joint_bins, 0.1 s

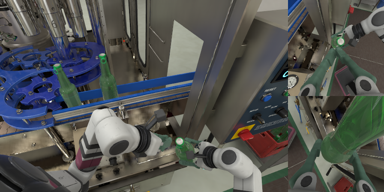R joints 19 -6 80 -148 78 -99, 470 31 1000, 26 62 -74, 91 11 41, 76. L joints 10 15 144 -145 102 17, 382 101 1156, 62 -40 -68, -32 -92 24, 0. Torso joints 933. Head 29 43. Camera 125 40 1591, 64 35 -68, 48 -88 0

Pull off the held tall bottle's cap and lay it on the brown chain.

128 128 128 128 128 128 170 128 128 128 128 128 128 0 128 128 128
